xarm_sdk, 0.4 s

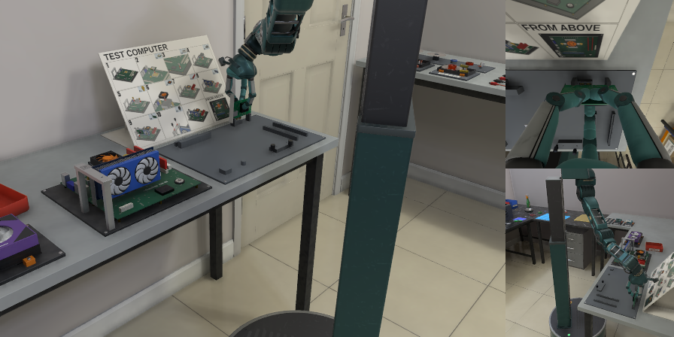R 329 -469 71, 4 -2 -100, -85 -53 -2, 5, tips 0 -7 151, 6 3 150, -16 9 152. Base. Camera -83 1042 579, 21 -88 -43, -97 -25 2
arm.set_servo_cartesian([329.3, -469.5, 70.5, -178.7, -2.2, -58.0])
arm.set_gripper_position(28)
arm.move_thumb(0.0, -6.5, 151.1)
arm.move_index(6.0, 3.4, 150.1)
arm.move_middle(-16.3, 9.4, 152.1)
base.move(0.0, 0.0, 0.0)

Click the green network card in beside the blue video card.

arm.set_servo_cartesian([329.8, -469.0, 90.9, -178.7, -2.2, -58.0])
arm.set_gripper_position(131)
arm.move_thumb(0.0, 16.6, 134.5)
arm.move_index(-20.3, -12.2, 126.6)
arm.move_middle(16.1, -9.3, 127.7)
